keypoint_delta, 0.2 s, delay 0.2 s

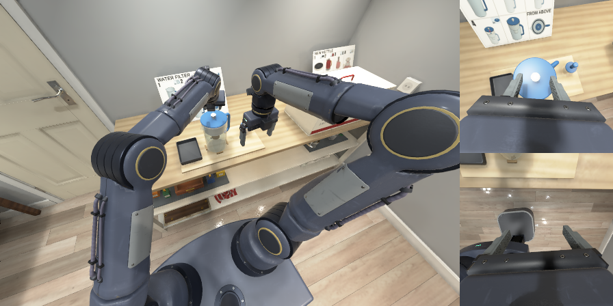R 102 428 407, 0 100 0, 90 0 44, 110. L -79 418 587, -4 81 59, 100 0 6, 56. Camera 715, 0 79 61, 100 0 0

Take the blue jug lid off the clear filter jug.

R500500500500501501500500501 L498546518
